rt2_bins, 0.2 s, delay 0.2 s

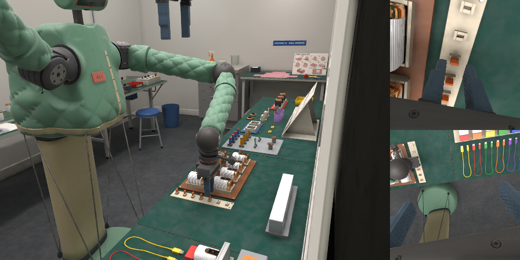R 676 -401 615, 0 0 -100, 0 -100 0, 110. L 673 -159 48, 0 0 -100, -8 -100 0, 24. Camera 958 -1063 624, -33 89 -33, 94 34 -3

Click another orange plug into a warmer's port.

0 128 128 128 128 128 128 0 128 128 122 128 128 128 200
